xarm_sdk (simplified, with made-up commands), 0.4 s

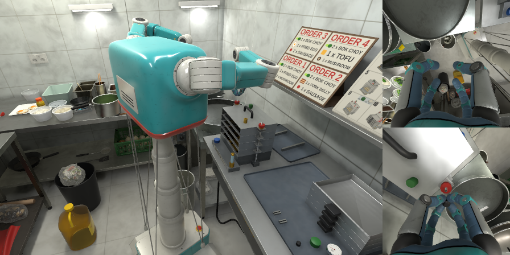R 488 -1 285, 2 -1 -100, 33 94 0, 9, tips 0 -10 122, 10 0 123, 0 12 122, -12 0 122. L 359 324 321, 0 0 -100, 24 -97 0, 40, tips 0 26 123, 26 0 123, 0 -27 123, -27 0 123. Base. Camera -358 -780 746, 48 71 -52, 82 -57 -2
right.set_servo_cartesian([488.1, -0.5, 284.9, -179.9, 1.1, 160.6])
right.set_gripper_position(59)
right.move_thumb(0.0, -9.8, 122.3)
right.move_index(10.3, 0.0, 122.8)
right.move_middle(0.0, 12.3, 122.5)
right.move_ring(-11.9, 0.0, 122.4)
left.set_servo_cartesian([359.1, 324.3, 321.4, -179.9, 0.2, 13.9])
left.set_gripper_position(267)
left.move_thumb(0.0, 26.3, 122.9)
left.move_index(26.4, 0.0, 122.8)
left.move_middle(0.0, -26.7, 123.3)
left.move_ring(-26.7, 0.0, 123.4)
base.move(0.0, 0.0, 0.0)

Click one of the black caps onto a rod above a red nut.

right.set_servo_cartesian([483.7, -1.9, 281.5, -179.9, 1.1, 160.6])
right.set_gripper_position(0)
right.move_thumb(0.0, 18.4, 98.2)
right.move_index(-28.8, 0.0, 82.7)
right.move_middle(0.0, -26.9, 84.3)
right.move_ring(26.4, 0.0, 84.3)
left.set_servo_cartesian([359.0, 324.3, 321.4, -179.9, 0.1, 13.9])
left.set_gripper_position(266)
left.move_thumb(0.0, 26.7, 122.4)
left.move_index(27.5, 0.0, 122.7)
left.move_middle(0.0, -26.6, 123.3)
left.move_ring(-26.6, 0.0, 123.4)
base.move(0.1, 0.0, 0.0)
